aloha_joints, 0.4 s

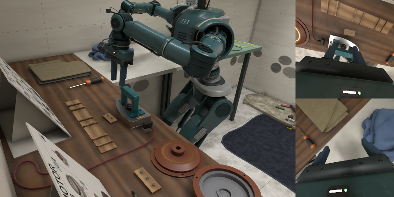R joints 100 75 -89 126 -106 81 57, 449 -313 181, 48 -4 -87, -9 -100 0, 100. L joints 93 62 -78 108 -90 102 73, 446 306 186, 9 5 -99, 46 -89 -1, 50. Torso joints 351. Base. Camera 494 1134 558, -17 -86 -48, -98 17 4
[1.630, 1.079, -1.362, 1.876, -1.567, 1.788, 1.270, 0.45, 1.751, 1.311, -1.562, 2.197, -1.847, 1.409, 0.999, 0.91, 0.351, 0.000, 0.000, 0.000]

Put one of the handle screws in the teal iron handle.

[1.589, 1.057, -1.369, 1.790, -1.544, 1.776, 1.509, 0.45, 1.751, 1.311, -1.562, 2.197, -1.847, 1.409, 0.999, 0.91, 0.351, 0.000, 0.000, 0.000]
